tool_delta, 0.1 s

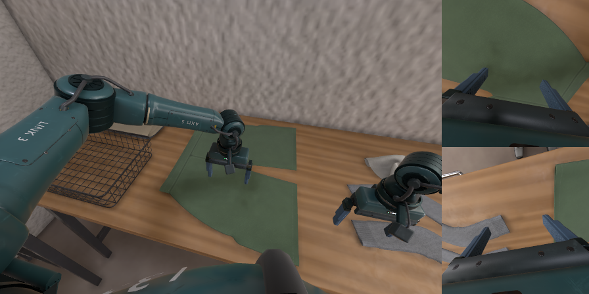R 358 476 221, 0 100 0, -97 0 25, 110. L 24 501 397, 0 100 0, -97 0 24, 110. Base. Head 14 43. Camera 1395, 0 68 73, 100 0 0

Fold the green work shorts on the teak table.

R500500500 L500500500 B519528500 E500501
